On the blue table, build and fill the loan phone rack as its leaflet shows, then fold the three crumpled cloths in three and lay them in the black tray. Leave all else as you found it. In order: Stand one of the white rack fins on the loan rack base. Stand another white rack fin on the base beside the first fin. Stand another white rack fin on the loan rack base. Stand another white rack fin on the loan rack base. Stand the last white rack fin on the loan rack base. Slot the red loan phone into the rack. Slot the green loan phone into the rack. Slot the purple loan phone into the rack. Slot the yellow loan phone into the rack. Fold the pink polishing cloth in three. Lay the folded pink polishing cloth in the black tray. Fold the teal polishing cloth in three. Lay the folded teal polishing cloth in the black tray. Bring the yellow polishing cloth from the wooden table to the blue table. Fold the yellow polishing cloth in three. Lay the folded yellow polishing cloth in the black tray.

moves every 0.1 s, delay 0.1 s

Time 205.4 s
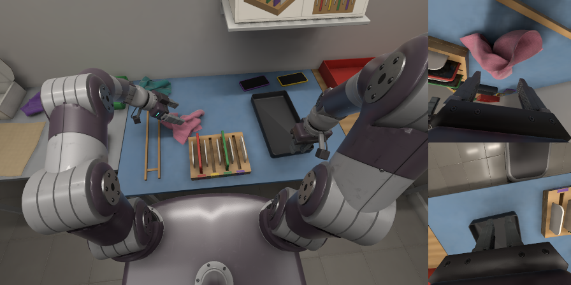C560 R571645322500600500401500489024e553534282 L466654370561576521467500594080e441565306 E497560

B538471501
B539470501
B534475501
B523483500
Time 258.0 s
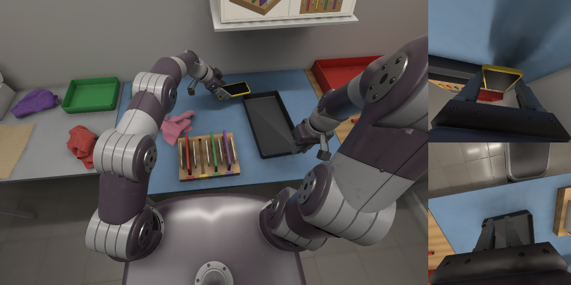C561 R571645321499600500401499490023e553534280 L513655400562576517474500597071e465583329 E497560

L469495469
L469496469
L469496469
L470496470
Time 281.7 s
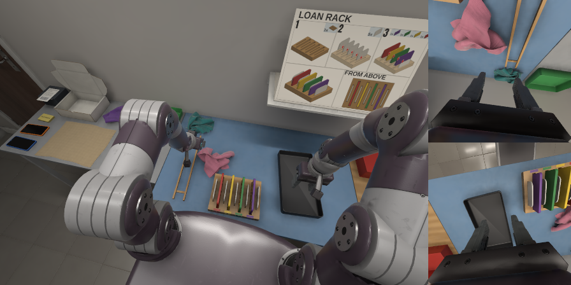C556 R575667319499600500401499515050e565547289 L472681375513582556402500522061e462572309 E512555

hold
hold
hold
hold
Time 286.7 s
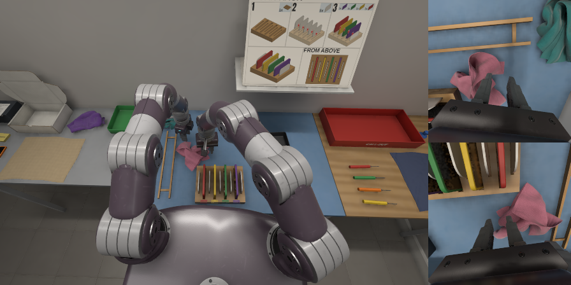C558 R493701363500600500400500492030e514592321 L464702385500600500525500597034e461592338 E505557

hold
R501505498500496500497
R502511497500491500500
R503515497500487500494
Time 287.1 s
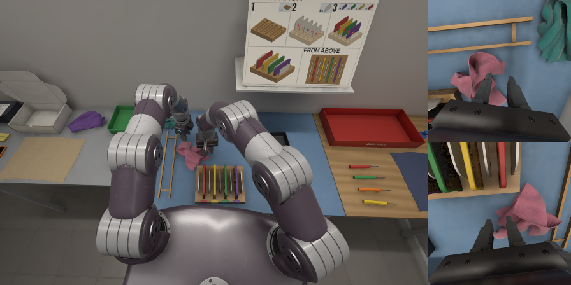C558 R493702363500600500401500489028e514593321 L465703385501600500526500597034e461592339 E505557

R503518497500485500500
R502518497501489500500
R501516498501495500500
R501515498
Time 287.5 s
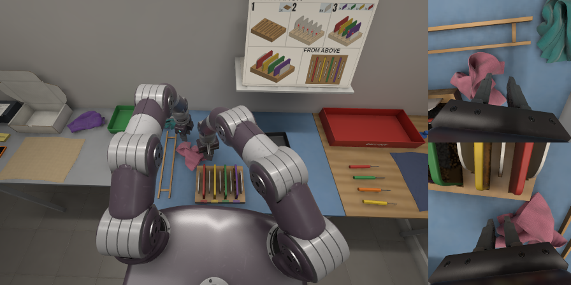C558 R494710362500600500404500471022e514599322 L465703385501600500526500597034e461592339 E505557

R501514499
R501511500
R501508500
R501505498
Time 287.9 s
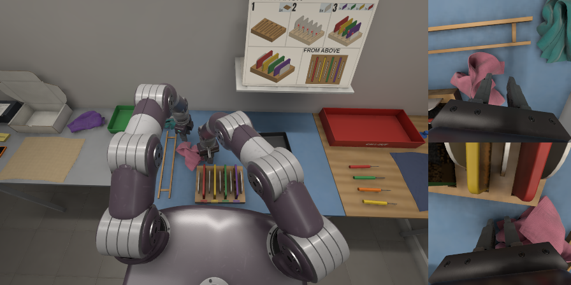C558 R494717362500600500405500470022e513604323 L465703385501600500526500597034e461592339 E505557

hold
hold
hold
hold
R500500499
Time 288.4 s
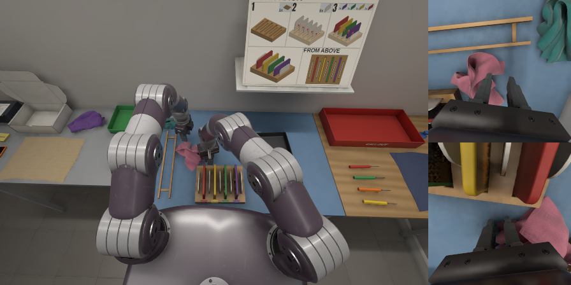C558 R494718361500600500405500470022e513605323 L465703385501600500526500597034e461592339 E505557

R500501499
R501501499
R501501499
R501502499
hold
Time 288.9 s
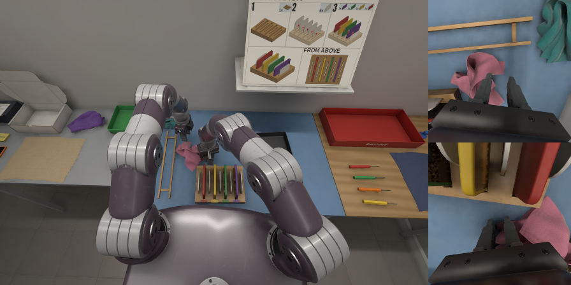C558 R494719362500600500405500470022e513606323 L465703385501600500526500597034e461592339 E505557

hold
R501501499500500500496
hold
hold
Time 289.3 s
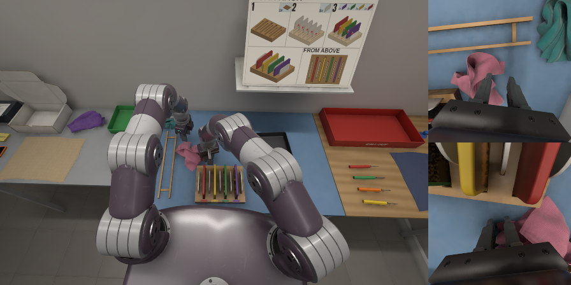C558 R494719362499600500405499470021e513606323 L465703385501600500526500597034e461592339 E505557

hold
R501502499
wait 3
R502501498500500500496
hold
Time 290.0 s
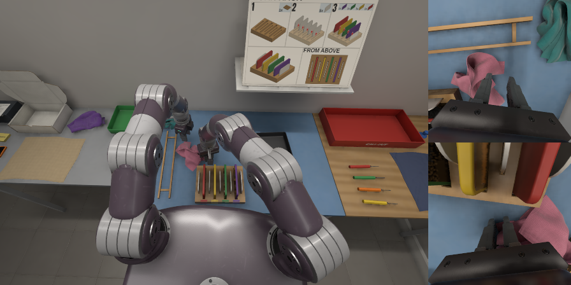C558 R494719362499600501405499470018e513606324 L465703385501600500526500597034e461592339 E505557

R501501499
hold
R501502499500500499496
hold
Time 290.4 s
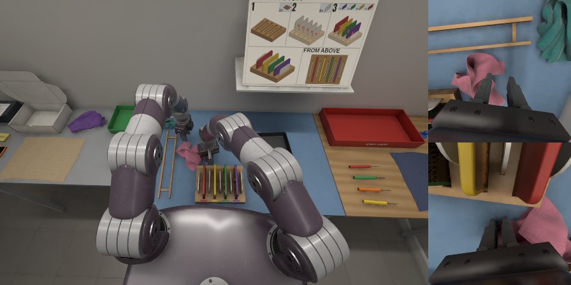C558 R494719362499600501405499470011e514606323 L465703385501600500526500597034e461592339 E505557

R501501498500500499497
hold
R501502498499500500497
hold
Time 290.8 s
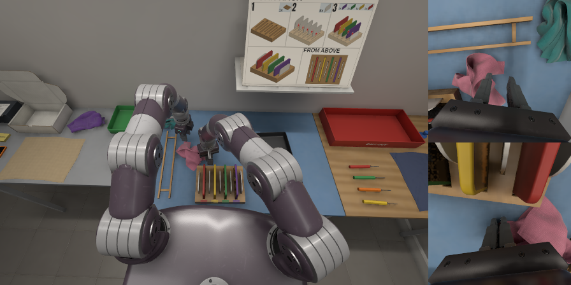C558 R494719362499600501405500470001e513606323 L465703385501600500526500597034e461592339 E505557

R501501498500499500506
hold
R501499499500500500500
hold
hold
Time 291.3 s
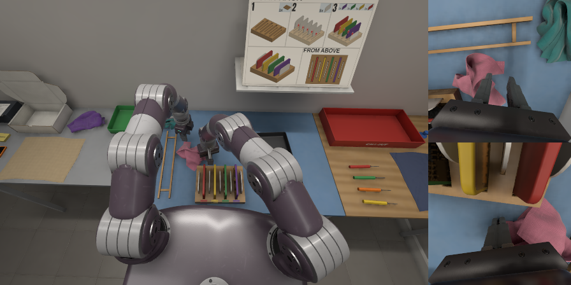C558 R494718362499600501405499470004e513606323 L465703385501600500526500597034e461592339 E505557

hold
hold
R500500499500500500495
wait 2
R501499499
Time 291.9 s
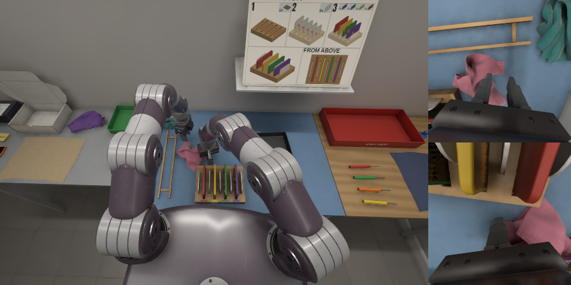C558 R494719362499600501405499470000e513606323 L465703385501600500526500597034e461592339 E505557

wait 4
R502497499
R502494500
R503490501
R504486501
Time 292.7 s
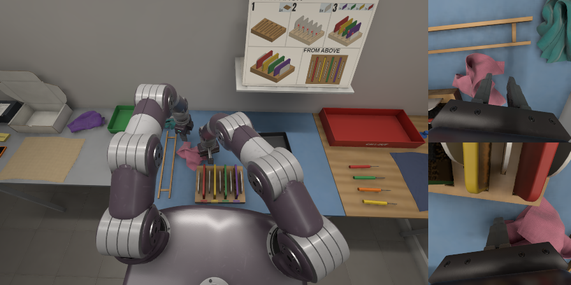C558 R494717362499600500405499470000e514605323 L465703385501600500526500597034e461592339 E505557

R505485500
R505485501
R504489500
R503493500
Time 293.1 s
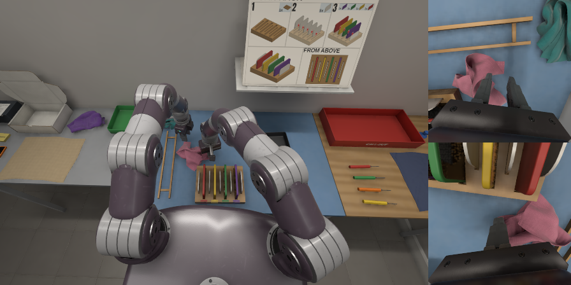C558 R496711363499600501405499470000e515599323 L465703385501600500526500597034e461592339 E505557

R502496500
hold
hold
hold
R498499499498499504510
